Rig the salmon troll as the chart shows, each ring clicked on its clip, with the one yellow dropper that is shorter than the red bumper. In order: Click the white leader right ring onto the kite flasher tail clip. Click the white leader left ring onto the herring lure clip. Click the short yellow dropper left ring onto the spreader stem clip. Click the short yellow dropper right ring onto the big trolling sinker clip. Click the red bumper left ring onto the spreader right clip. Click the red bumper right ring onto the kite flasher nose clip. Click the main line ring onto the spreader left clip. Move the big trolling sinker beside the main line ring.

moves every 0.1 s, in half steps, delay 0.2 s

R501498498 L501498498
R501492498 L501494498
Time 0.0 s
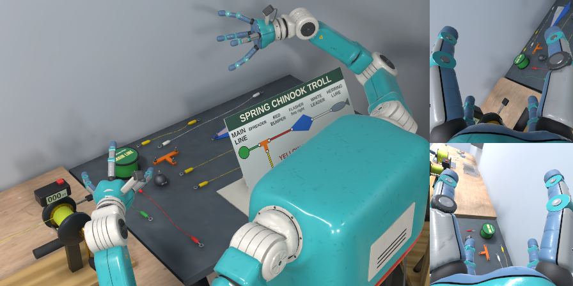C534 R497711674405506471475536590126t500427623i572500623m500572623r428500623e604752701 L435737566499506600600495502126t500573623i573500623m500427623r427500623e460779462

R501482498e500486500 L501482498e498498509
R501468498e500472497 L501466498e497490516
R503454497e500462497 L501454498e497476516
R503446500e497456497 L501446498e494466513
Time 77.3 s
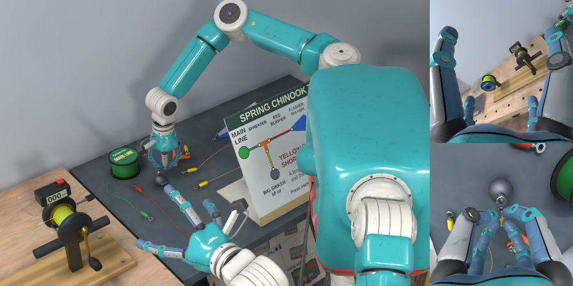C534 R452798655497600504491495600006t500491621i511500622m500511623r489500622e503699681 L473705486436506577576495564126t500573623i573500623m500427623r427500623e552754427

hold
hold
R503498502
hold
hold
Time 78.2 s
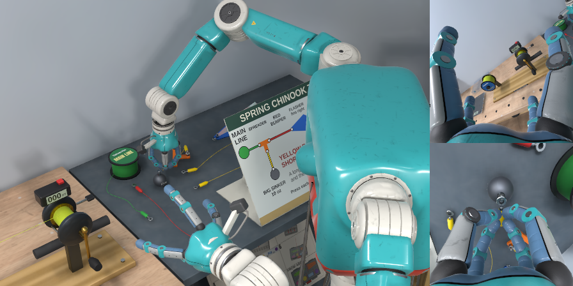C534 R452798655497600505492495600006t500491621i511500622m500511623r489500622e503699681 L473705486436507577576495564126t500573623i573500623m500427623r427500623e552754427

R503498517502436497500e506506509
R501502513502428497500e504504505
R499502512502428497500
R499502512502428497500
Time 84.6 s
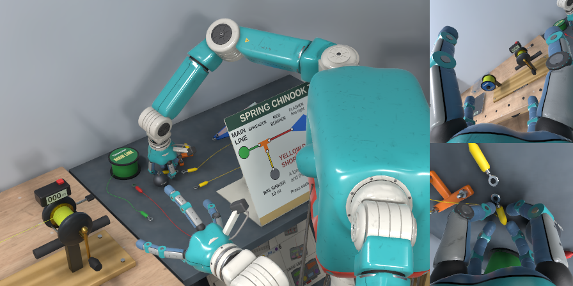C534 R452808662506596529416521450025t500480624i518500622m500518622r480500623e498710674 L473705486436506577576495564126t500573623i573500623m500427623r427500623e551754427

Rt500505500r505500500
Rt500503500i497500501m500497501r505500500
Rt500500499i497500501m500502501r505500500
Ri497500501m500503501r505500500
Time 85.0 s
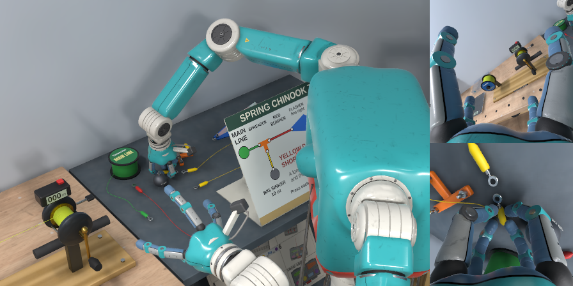C534 R452808662506596529416521450017t500485624i515500622m500515622r485500623e498710674 L473705486436506577576495564126t500573623i573500623m500427623r427500623e551754427

Ri496500501r505500500
Ri496500501r506500500
Rt500506497i493500496m500493497r509500495
hold
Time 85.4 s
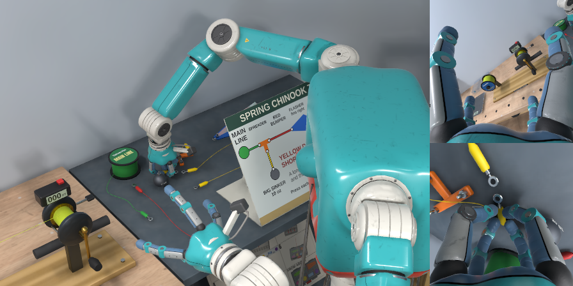C534 R452808662506596529416521450018t500484623i510500623m500516622r489500624e498711674 L473705486436506577576495564126t500573623i573500623m500427623r427500623e551754427

Rt500505498
hold
Rm500495498
hold
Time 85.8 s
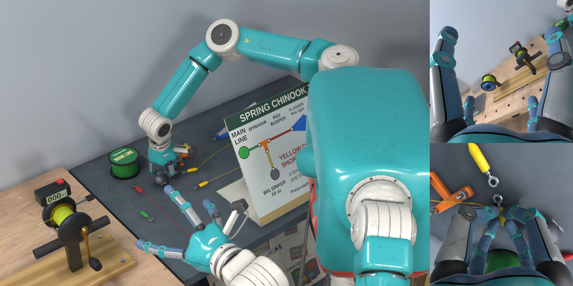C534 R452808663507595529416521450014t500486622i510500622m500514621r490500623e498711674 L473705486436506577576495564126t500573623i573500623m500427623r427500623e551754427

hold
R508488503498506506500
R514474505495514514500
R517468500494530527500i492500496m500494497r509500495
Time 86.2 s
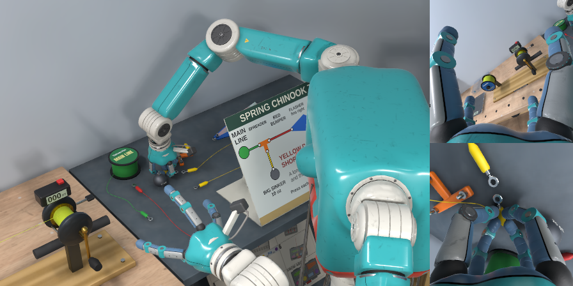C534 R452808663506595529416521450014t500487622i510500622m500514621r490500623e498711674 L473705486436506577576495564126t500573623i573500623m500427623r427500623e551754427

R521476490491546535500t500505498i491500495m500492497r510500495e526464532
R521484487489554538500i490500494m500491496r511500494e526472530
R518490488484558538500t500506497i488500493m500490495r512500493e528482531
R518492488483558537500t500507496i487501492m500488494r513501492
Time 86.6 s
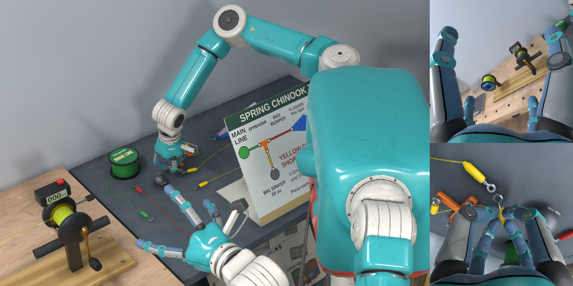C534 R456803662493597524404499473013t500487622i510500622m500514622r490500623e503704681 L473705486436506577576495564126t500573623i573500623m500427623r427500623e551754427

R518494488480558537500t500508496i486501491m500487493r514501491
R516496487475558536500i484501491m500486493r515501491
R515498486472558534500t500509495i483501489m500485491r516501490
R515500486470556533500t500510495i482501489m500484491r517501489
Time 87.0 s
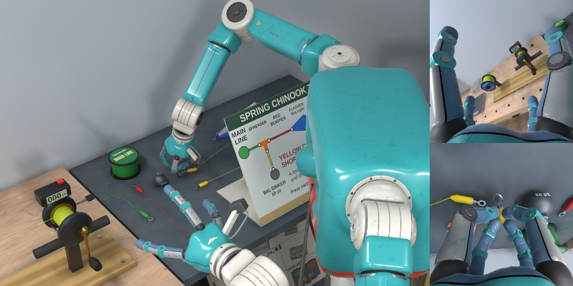C534 R459802659475595517406472517013t500487622i510500622m500514622r491500622e509702687 L473705486436506577576495564126t500573623i573500623m500427623r427500623e551754427

R514502483468554534500t500511494i481501487m500482490r519501488
R515504478466550535500t500513493m500482489r520500487
R514510476468544534500t500513492i480500486m500481488r521500485
R513520477475528526500t500514491i479500485m500480487r522500484e517546511
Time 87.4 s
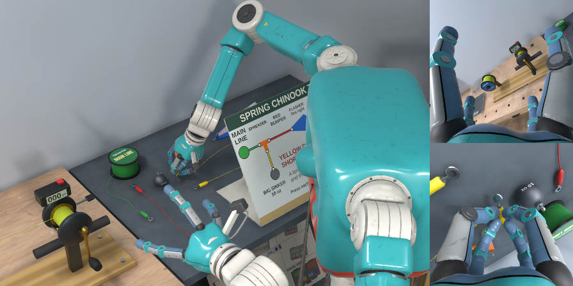C534 R461803655457590510430460559013t500487622i510500622m500514622r491500622e516707695 L473705486436507577576495564126t500573623i573500623m500427623r427500623e551754427

R510526478486512517500t500515491i477500484m500479486r523500483
R507516486494502508500t500516490i476500483m500478485r524500482
R503504495
hold
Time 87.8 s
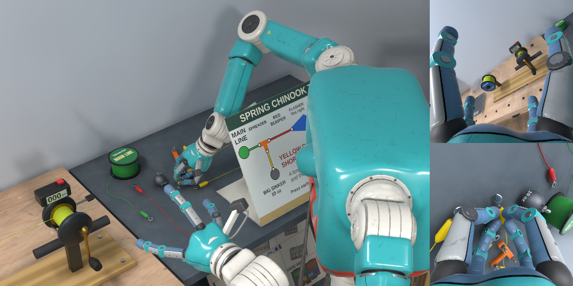C534 R463807650444583505448461576013t500488622i510500622m500514622r491500622e520717698 L473705486436507577576495564126t500573623i573500623m500427623r427500623e551754427

hold
Ri477500484m500478486r524500483
Rt500510494i484500489m500484491r517500489
Rt500501499i498500497m500496498r502500497
Rt500493501i509500500m500505501r491500500
Rt500492501i510500501m500507501r489500501
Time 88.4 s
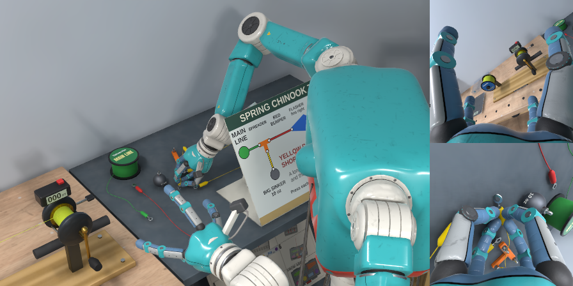C534 R463807650444583505448461576013t500487622i510500622m500514622r491500622e520718698 L473705486436507577576495564126t500573623i573500623m500427623r427500623e551754427

Ri510500502m500508502r488500502
Rt500495501i505500501m500504501r495500501
R503500499t500495502
R503498499501500498500m500499500r498500501
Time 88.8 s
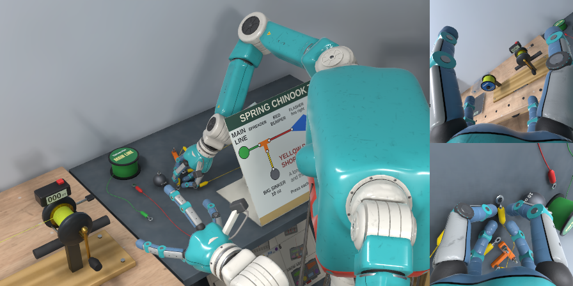C534 R463807650444583505448460576023t500482622i519500622m500519623r482500622e520718698 L473705486436507577576495564126t500573623i573500623m500427623r427500623e551754427

R503488499500500486500
R503478499499500470500t500495502i499500500
R497476501496500459500t500498501r500500501
R492480502495502451500t500502500r501500500
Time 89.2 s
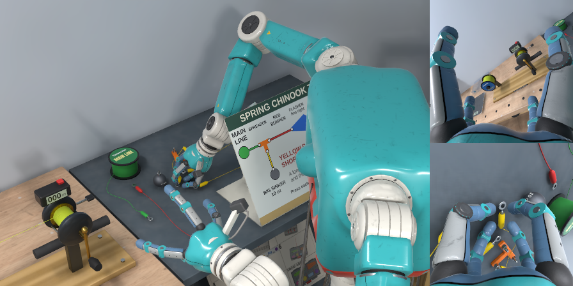C534 R464806650447585505446462576027t500480623i520500623m500520623r480500623e519716697 L473705486436507577576495564126t500573623i573500623m500427623r427500623e551754427

R489486502495502443500e467486473
R486488500495502436500e461518469
R486492500493500432500e454534457
R478490497492500437500e444536440
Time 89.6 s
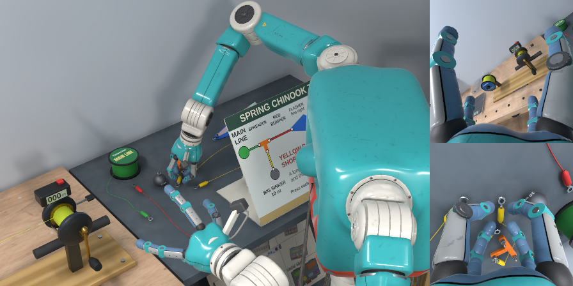C534 R462803650479598503438484577027t500479624i520500623m500520623r480500624e513708693 L473705486436506577576495564126t500573623i573500623m500427623r427500623e551754427

R473488497493500447500e444536433
R483492496495500468500
hold
hold
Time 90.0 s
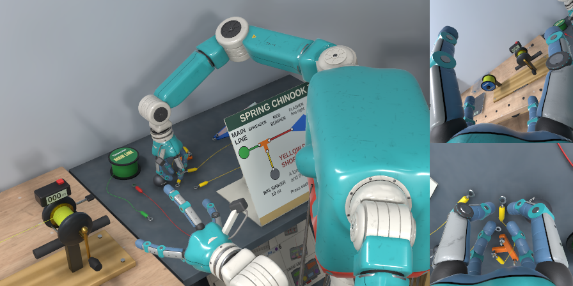C534 R459801650525597498438517577026t500480624i520500623m500520623r480500623e503715681 L473705486436507577576495564126t500573623i573500623m500427623r427500623e551754427

hold
hold
hold
hold
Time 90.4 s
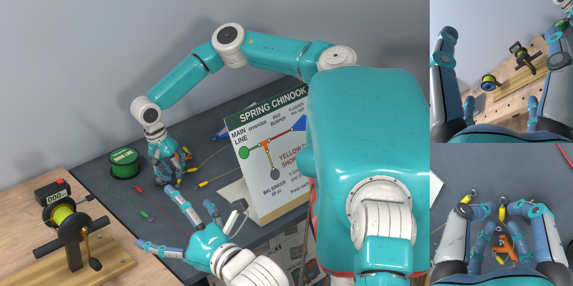C534 R458801650530595497439521577026t500480624i520500623m500520623r480500623e501717679 L473705486436507577576495564126t500573623i573500623m500427623r427500623e551754427

R501498503
hold
hold
hold
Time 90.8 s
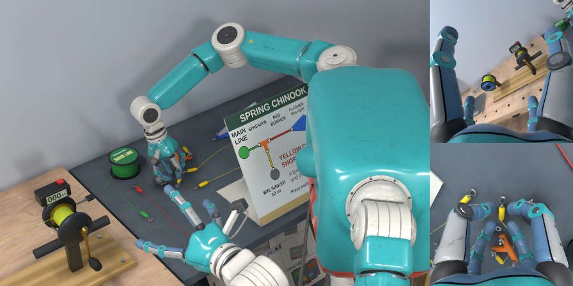C534 R458801650529596498439521577026t500480624i520500623m500520623r480500623e501717679 L473705486436507577576495564126t500573623i573500623m500427623r427500623e551754427

R503504507498494499500
R505510513499486497500
R507512514501482496500
R508510510501482496500
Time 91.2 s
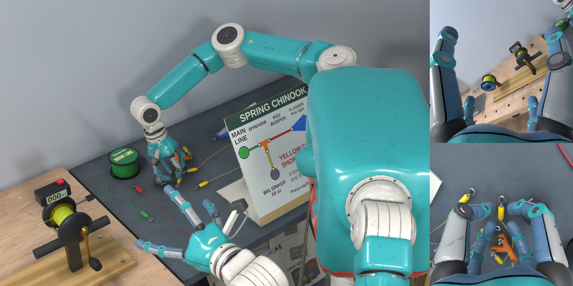C534 R458802651530595498438521576026t500480624i520500623m500520623r480500623e501717679 L473705486436507577576495564126t500573623i573500623m500427623r427500623e551754427

R507512507499486497500
R508516506500490500500
R507516504
R508514503
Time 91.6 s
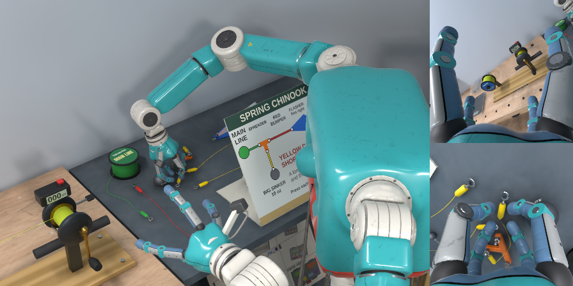C534 R460805653533595501430523567026t500480624i520500623m500520623r480500623e501719678 L473705486436507577576495564126t500573623i573500623m500427623r427500623e551754427

R507512500
R506510499
R507510500i501500501m500502501
Ri502500502
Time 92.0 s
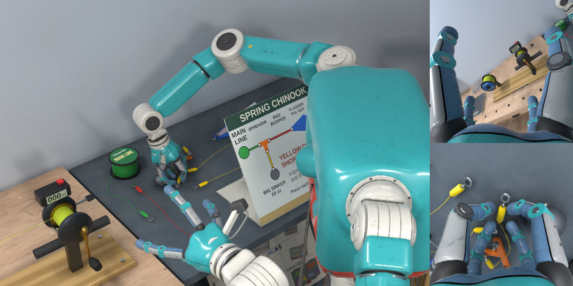C534 R460808654532595502428522566025t500480624i519500622m500519622r480500623e501721678 L473705486436507577576495564126t500573623i573500623m500427623r427500623e551754427

Ri503500502
Ri504500502m500504502
Rt500505500i500500502m500500502r505500500
Rt500506500i498500502m500498502r506500500
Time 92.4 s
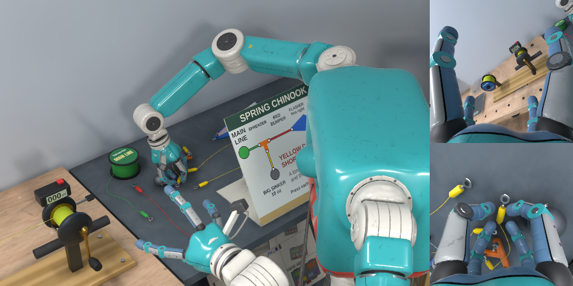C534 R460808654531595502428522566025t500480624i518500622m500518622r480500623e501721679 L473705486436506577576495564126t500573623i573500623m500427623r427500623e551754427

Rt500506499i498500501m500498501
Rt500506500i497500501m500497501r506500500
Rt500505500i497500501m500497501r502500500
Rt500501500i502500501m500497501r501500499
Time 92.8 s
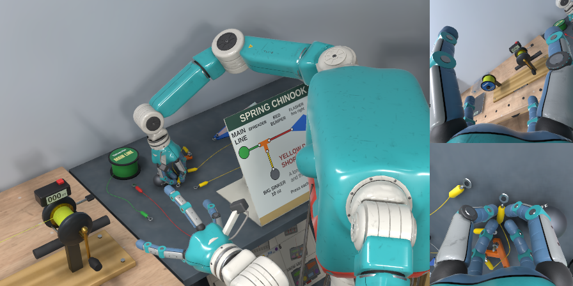C534 R460808654531595502428522566016t500485623i515500622m500515622r485500624e501721679 L473705486436506577576495564126t500573623i573500623m500427623r427500623e551754427

Rt500499499m500497501
Rm500496501
Rt500506498i496500499m500496498r507500497
Rt500508497i493500498m500495497r510500496
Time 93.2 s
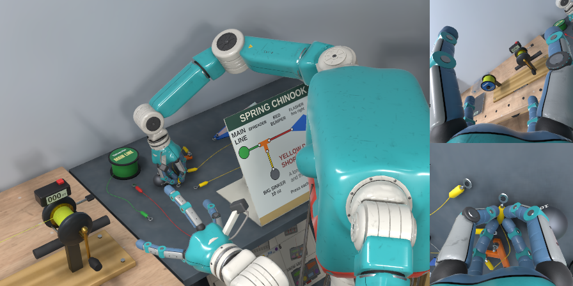C534 R461808654532595502428522566010t500487624i513500622m500510623r485500624e501721679 L473705486436506577576495564126t500573623i573500623m500427623r427500623e551754427

R504506501
Rt500507496i493500497m500493496r510500495
Rt500508496i492500496m500492495r511500494
Rt500509496i491500495m500491494r512500494
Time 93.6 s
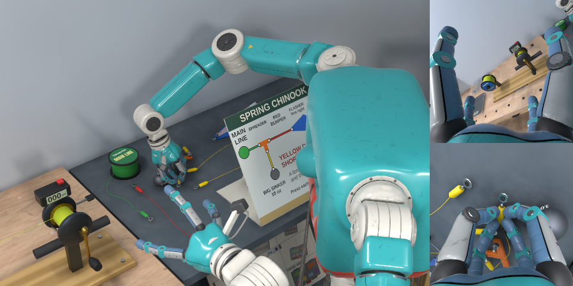C534 R461808654532595502428522566008t500488623i512500622m500509622r486500623e501721679 L473705486436506577576495564126t500573623i573500623m500427623r427500623e551754427

Rt500509495i489500494m500489493r513500493
R504504501500500500500t500510495i488500494m500488493r514500493
R506498502499498512500t500511494i487500493m500486492r515500492
R509490501497496527500i485500492m500485491r516500491
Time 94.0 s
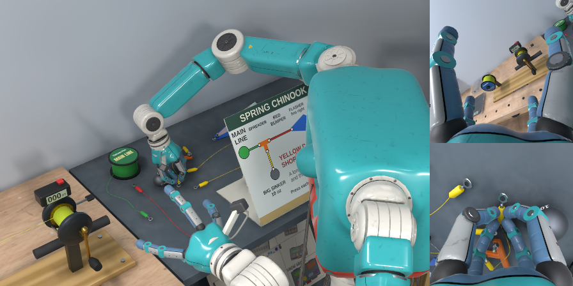C534 R461808654532595502428523566007t500489623i512500622m500509622r487500623e501721678 L473705486436506577576495564126t500573623i573500623m500427623r427500623e551754427

R512486503493496543500t500512494i484500491m500484490r517500491
R512486503491494557500t500513493i483500490m500483489r519500490e559458566
R513490502491492564500t500513492i482500488m500481487r520500488
R513494499490492565500t500514491i480500487m500480486r521500487
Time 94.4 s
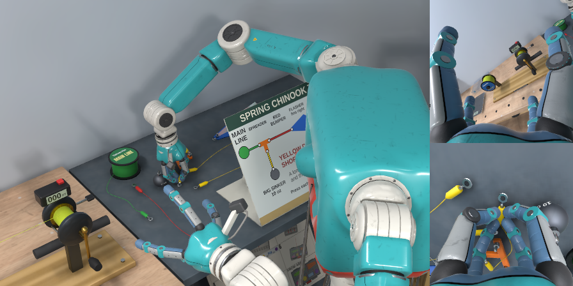C534 R461807654514599500424511564007t500489623i512500622m500509622r487500623e507717687 L473705486436507577576495564126t500573623i573500623m500427623r427500623e551754427

R516500498492492562500i479500486m500479485r522500486
R514502497494492556500t500515491i478500485m500478484r523500485e571536545 Le499500502
R508504498495494547500i477500484m501476483r524500485e566550538
R506506502496496538500t500516490i476500483m501475481r525500483
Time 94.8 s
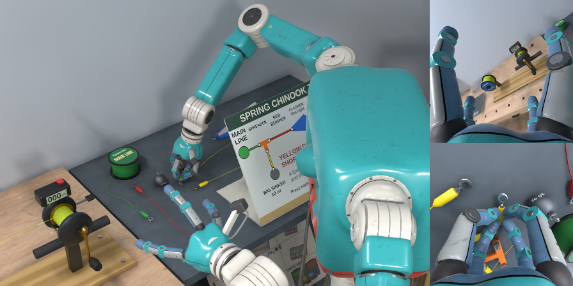C534 R463807654468594493423478560006t500490622i512500622m500509622r488500623e522713699 L473705486436507577576495564126t500573623i573500623m500427623r427500623e551754427

R502504501499498523500i475500482r526500483
R500500500i476500482m501475481r525500483
R500498500501500503500i476500483m501475481r525500484
Rt500515491m501475481
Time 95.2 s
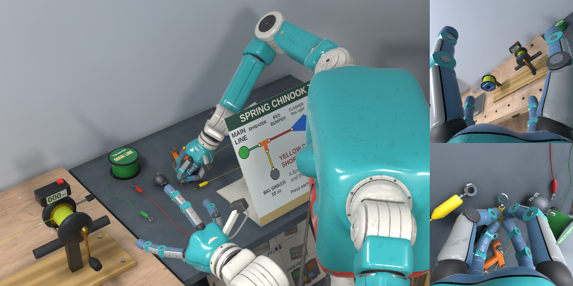C534 R464808654444582489430460559006t500490622i512500622m500509622r488500623e532721705 L473705486436507577576495564126t500573623i573500623m500427623r427500623e551754427

Rm501475481
Rt500514492i478501485m501477484r523501486
R500500500t500510495i483501489m501483488r517501490
R500502500t500507497i488501493m501487492r512501494
